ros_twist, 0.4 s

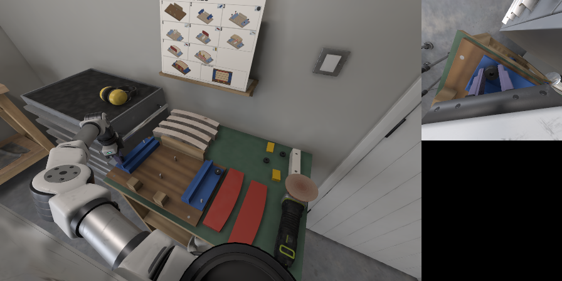R 538 607 54, 0 0 -100, 76 64 0, 28. Base. Head 22 45. Camera 245 30 663, 66 27 -71, 37 -93 0

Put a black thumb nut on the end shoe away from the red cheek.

twist: {linear: {x: 0.000, y: 0.001, z: -0.010}, angular: {x: 0.00, y: 0.00, z: 0.00}}
gripper: {position: 0.000}
cmd_vel: {linear: {x: 0.000, y: 0.000}, angular: {z: 0.000}}
head: {pan: 0.00, tilt: 0.00}
